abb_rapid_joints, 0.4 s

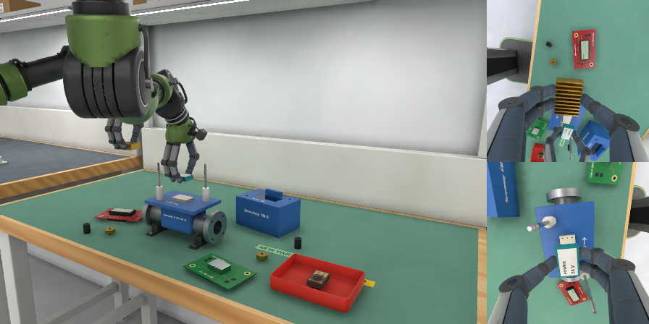R joints -26 0 94 -24 -61 -141, 495 -60 169, 0 0 -100, -99 13 0, 27, tips 0 -22 145, 12 22 146, -12 22 146. L joints -21 -5 113 -16 -71 -156, 474 104 247, 0 0 -100, 100 5 0, 33, tips 0 26 145, 12 -24 146, -12 -24 146. Torso joints 837. Base. Camera -292 -606 404, 89 42 -21, 42 -91 0
T_ROB_R: MoveAbsJ [-26.3,0.1,94.3,-23.8,-61.5,-141.1], vmax, fine, tool0;
T_ROB_R: g_MoveTo 26.6;
T_ROB_R: Set_thumb [0.0,-21.9,144.7];
T_ROB_R: Set_index [11.5,22.0,146.1];
T_ROB_R: Set_middle [-11.5,21.8,146.3];
T_ROB_L: MoveAbsJ [-20.6,-4.9,112.7,-15.8,-70.8,-156.3], vmax, fine, tool0;
T_ROB_L: g_MoveTo 32.8;
T_ROB_L: Set_thumb [0.0,25.5,145.0];
T_ROB_L: Set_index [11.5,-24.4,146.3];
T_ROB_L: Set_middle [-11.5,-24.4,146.2];
Set_torso [837.2];
Set_base [0.0,0.0,0.0];

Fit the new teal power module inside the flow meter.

T_ROB_R: MoveAbsJ [-26.2,0.1,92.1,-24.3,-59.4,-140.0], vmax, fine, tool0;
T_ROB_R: g_MoveTo 11.8;
T_ROB_R: Set_thumb [0.0,-8.0,139.8];
T_ROB_R: Set_index [11.5,10.3,142.3];
T_ROB_R: Set_middle [-11.5,10.0,142.5];
T_ROB_L: g_MoveTo 18.0;
T_ROB_L: Set_thumb [0.0,12.1,141.5];
T_ROB_L: Set_index [11.5,-12.8,143.3];
T_ROB_L: Set_middle [-11.5,-12.9,143.2];
Set_base [-0.1,0.0,0.0];
